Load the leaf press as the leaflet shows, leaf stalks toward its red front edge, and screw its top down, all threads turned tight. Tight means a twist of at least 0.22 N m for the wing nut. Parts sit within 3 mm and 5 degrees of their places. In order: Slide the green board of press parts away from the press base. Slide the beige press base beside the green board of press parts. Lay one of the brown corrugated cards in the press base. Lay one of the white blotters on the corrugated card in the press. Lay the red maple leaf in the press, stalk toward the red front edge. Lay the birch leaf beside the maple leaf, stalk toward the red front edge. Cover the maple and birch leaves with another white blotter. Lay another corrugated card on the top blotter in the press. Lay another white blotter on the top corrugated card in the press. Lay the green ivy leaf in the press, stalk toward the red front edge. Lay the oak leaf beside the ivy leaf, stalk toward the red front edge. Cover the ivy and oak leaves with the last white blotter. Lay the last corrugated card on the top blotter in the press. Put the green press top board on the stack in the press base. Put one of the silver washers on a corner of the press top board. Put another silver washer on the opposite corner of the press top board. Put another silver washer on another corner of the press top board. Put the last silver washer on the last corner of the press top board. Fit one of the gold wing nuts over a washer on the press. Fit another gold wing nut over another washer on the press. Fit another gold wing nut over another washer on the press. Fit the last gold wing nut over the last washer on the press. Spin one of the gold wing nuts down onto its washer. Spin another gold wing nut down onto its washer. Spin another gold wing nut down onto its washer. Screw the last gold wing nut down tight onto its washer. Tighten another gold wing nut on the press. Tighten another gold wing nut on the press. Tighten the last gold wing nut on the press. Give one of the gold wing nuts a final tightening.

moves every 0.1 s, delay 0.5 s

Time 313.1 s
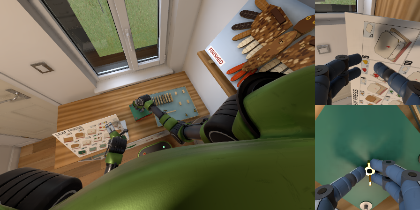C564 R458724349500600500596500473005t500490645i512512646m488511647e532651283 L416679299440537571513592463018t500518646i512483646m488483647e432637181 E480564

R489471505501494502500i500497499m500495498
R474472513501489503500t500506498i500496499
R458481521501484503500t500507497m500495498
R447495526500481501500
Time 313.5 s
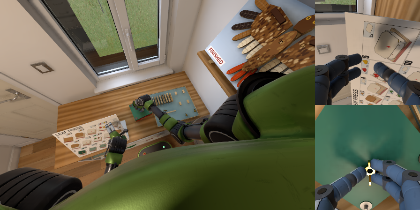C564 R458723349500600500596500473000t500492644i512510646m488509646e532651282 L416679299440537571513592463018t500518646i512483646m488483647e432637181 E480564

R443509527500480499500
R454513521500484498500t500508496i500495498m500493497
R472510512
hold
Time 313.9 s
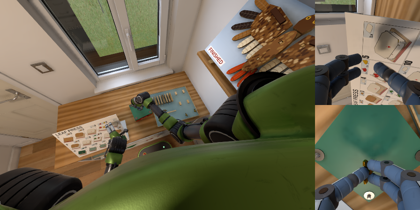C564 R450714353498600501599502483000t500493644i512508645m488507646e528649287 L416679299440537571513592463018t500518646i512483646m488483647e431637181 E480564

R500500500500499500500
hold
R502499499
R502499499500500502500
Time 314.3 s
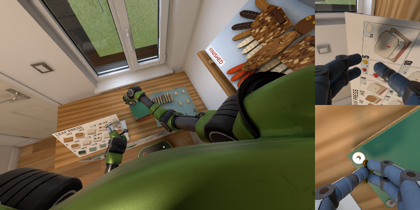C564 R435718361500600500600500502000t500494644i512508645m488507646e512640301 L416679299440537571513592463018t500518646i512483646m488483647e432637180 E480564

R511500497500501507500
R522501494500501513500
R532501490499500517500
R535500489499500520500
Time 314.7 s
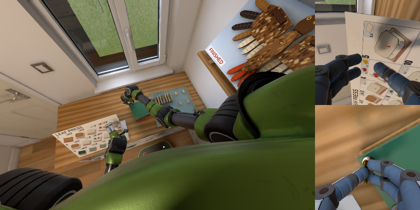C564 R434718361500600500600500503000t500494644i512508645m488507646e511639303 L416679299440537571513592463018t500518646i512483646m488483647e431637181 E480564

R536500489499500520500
R534501490499500520500
R526504492500500515500
R517507494500500511500
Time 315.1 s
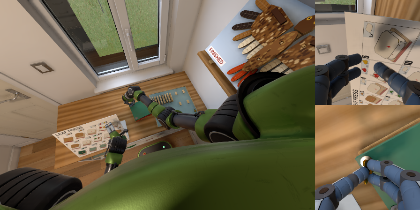C564 R438718360491600500600509503000t500494644i512508645m488507646e520644297 L416679299441537571513592463018t500518646i512483646m488483647e432637180 E480564

R509510497
R504512498
R501510499
R501507499
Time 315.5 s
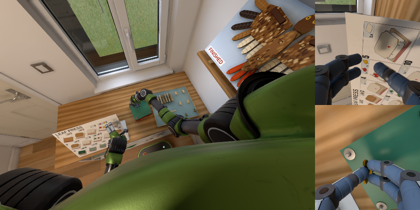C564 R448718357469595499595531503000t500494644i512508645m488507646e531650288 L416679299441537572513592463018t500518646i512483646m488483647e431637181 E480564

hold
R501501499
hold
hold
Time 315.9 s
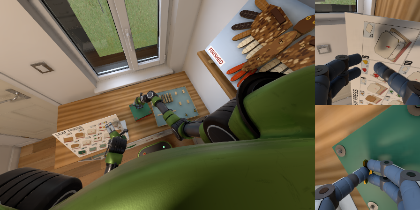C564 R451722356462593499593538502000t500494644i512508645m488507646e533650287 L416679299440537571513592463018t500518646i512483646m488483647e432637181 E480564

hold
Rt500502498i500499499m500498498
R500499499t500492501i500507501m500507501
R500498499t500485502i500512502m500514501
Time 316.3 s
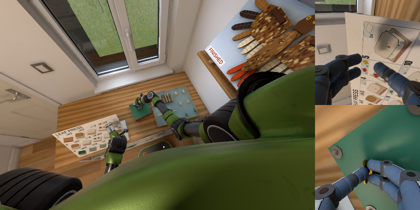C564 R451723356462593499593538502000t500494644i512508645m488507646e533650288 L416679299440537571513592463018t500518646i512483646m488483647e432637181 E480564

R500497499500500499500t500484502i500513502m500515502
R500496499500500496500t500490501m500510501
R500493499500500492500i500504500
R499491499500500488500m500501500
R499488499501500484500
R499488499501500480500
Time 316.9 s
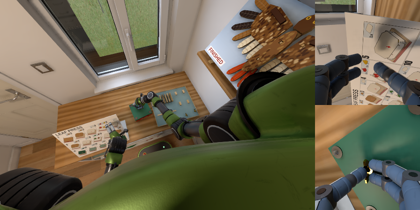C564 R451723356463593499593537502018t500482645i512517646m488517646e533650288 L416679299440537571513592463018t500518646i512483646m488483647e432637181 E480564

R498487499501500478500
R498488500501500478500
R499491500501500484500
hold
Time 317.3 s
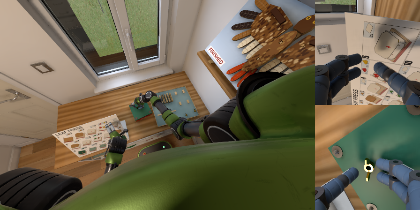C564 R451721355471596499596529502026t500478645i512521646m488521647e531650288 L416679299440537571513592463018t500518646i512483646m488483647e432637181 E480564

hold
hold
hold
hold
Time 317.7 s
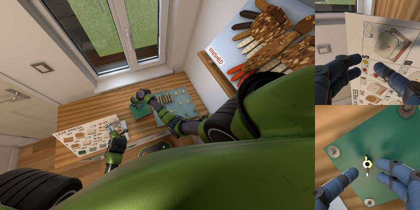C564 R451717356497600500600503503026t500478645i512521646m488521647e526648291 L416679299440537571513592463018t500518646i512483646m488483647e432637181 E480564

R498505500500502500500
R496511500500504500500
R496517500
R499518499
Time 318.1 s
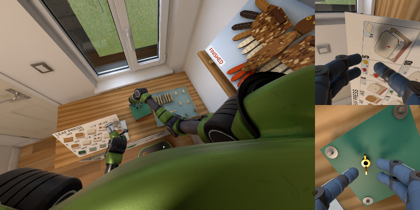C564 R451717355500600500600500503026t500478645i512521646m488521647e525648292 L416679299440537571513592463018t500518646i512483646m488483647e432637181 E480564

R500515499
R501510499
R501505499
hold
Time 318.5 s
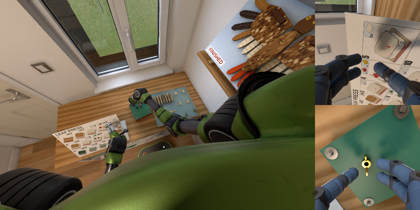C564 R450720356500600500600500500026t500478645i512521646m488521647e524647292 L416679299440537571513592463018t500518646i512483646m488483647e432637181 E480564

hold
hold
R500500500t500504500i500495500m500495500
hold
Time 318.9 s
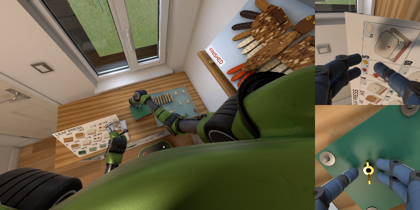C564 R450724356500600500600500499026t500478645i512521646m488521647e523647293 L416679299440537571513592463018t500518646i512483646m488483647e432637181 E480564

R501500500t500504500m500495500
Rt500504500i500495500m500495500
Rt500504500i500495500m500495500
Rt500504500m500495500
Rt500504500i500495500m500495500
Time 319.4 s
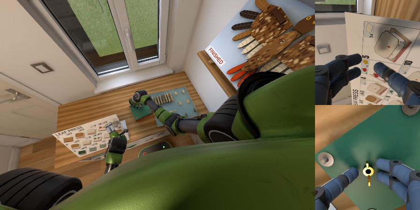C564 R450724356500600500600500499021t500480645i512518646m488518647e523647293 L416679299441537571513592463018t500518646i512483646m488483647e432637181 E480564

Rt500505500i500495500m500495500
Rt500499500i500495500m500494500
Rt500501499i500499499m500498499
Rt500506498i500496498m500496498
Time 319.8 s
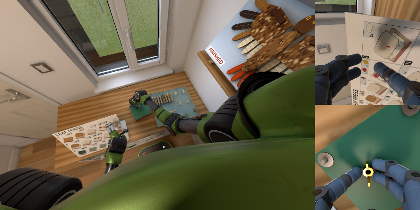C564 R450724356500600500600500499012t500485645i512513647m488513647e523647293 L416679299440537571513592463018t500518646i512483646m488483647e432637181 E480564

Rt500511496i500495497m500494497
Rt500512495i500494497m500493497
Ri500493497m500492497
R501498499t500510496
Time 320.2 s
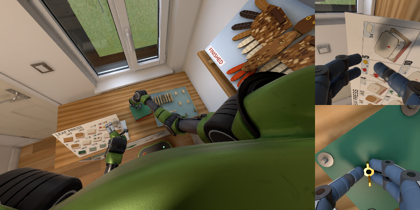C564 R450724356500600500600500499008t500485646i512510647m488511647e523647293 L416679299440537571513592463018t500518646i512483646m488483647e432637181 E480564

R501491499i500492497
R499482500
R489472504500499501500
R477470508499498501500
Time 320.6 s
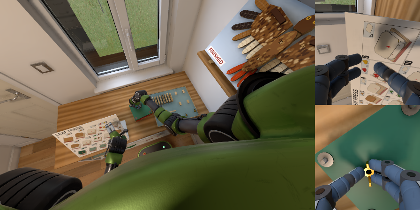C564 R450724356500600500600500499005t500488645i512510646m488511647e523647293 L416679299441537571513592463018t500518646i512483646m488483647e432637181 E480564

R461484513
R452501515500498500500
R461510511
hold
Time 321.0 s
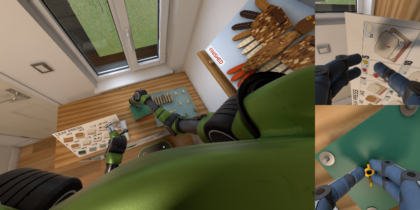C564 R449720356500600500600500499005t500488645i512510646m488511647e523647293 L416679299440537571513592463018t500518646i512483646m488483647e432637181 E480564

hold
hold
hold
hold
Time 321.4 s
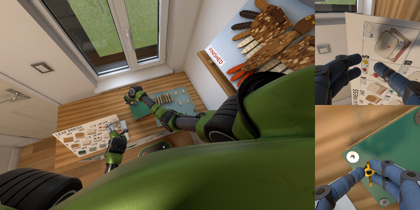C564 R437717360500600499600500502005t500488645i512510646m488511647e512640302 L416679299440537571513592463018t500518646i512483646m488483647e432637181 E480564

hold
R500500500t500509497m500491496
R500500500
R501499500500499500500
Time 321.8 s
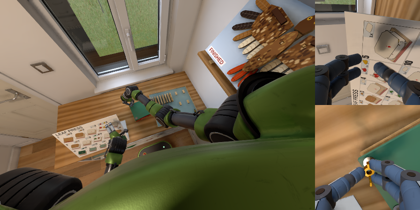C564 R434718361500600500600500502005t500488645i512510646m488511647e511639303 L416679299440537571513592463018t500518646i512483646m488483647e432637180 E480564

R501499500
hold
hold
hold
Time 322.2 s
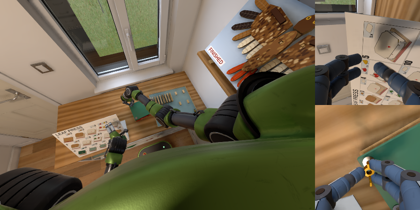C564 R434718361499600500600501502005t500488645i512510646m488511647e511639303 L416679299441537571513592463018t500518646i512483646m488483647e432637180 E480564

R501503500
R501507499
R501510499
R501509499
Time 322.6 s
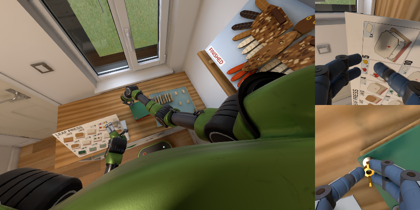C564 R434718361500600500600500503005t500488645i512510646m488510646e510639303 L416679299441537571513592463018t500518646i512483646m488483647e432637180 E480564

R501507500
R502506499
hold
R502503499
hold
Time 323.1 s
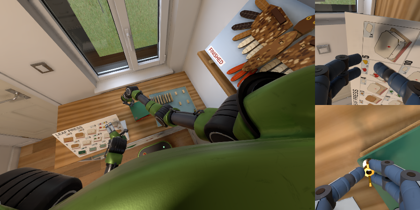C564 R434721361500600500600500503005t500488645i512510646m488510646e510638304 L416679299440537571513592463018t500518646i512483646m488483647e432637180 E480564

hold
Rt500510496i500494498
hold
R502501499
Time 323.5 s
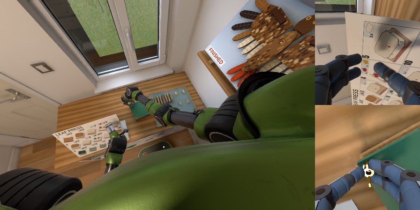C564 R434722362499600500600501503005t500487645i512509646m488510646e509638305 L416679299441537571513592463018t500518646i512483646m488483647e432637181 E480564

R502498499
R502496499
R502495498
R502495498
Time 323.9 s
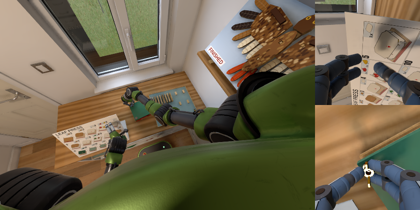C564 R433722362499600500600501503005t500487645i512509646m488509646e509638305 L416679299441537571513592463018t500518646i512483646m488483647e432637181 E480564

R502496498
hold
hold
hold
